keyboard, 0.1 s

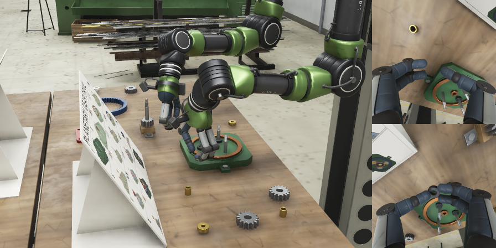R -47 540 1197, 0 100 0, 22 0 97, 12, tips 0 -15 128, 12 15 130, -12 14 131. L 28 555 1051, 0 100 1, -57 -1 82, 24, tips 0 21 129, 12 -20 131, -12 -20 130. Base. Camera 622, 0 41 91, 100 0 0

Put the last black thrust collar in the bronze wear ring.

R> d23 r2 s2 e1 x12 L> a6 f1 s16 e1
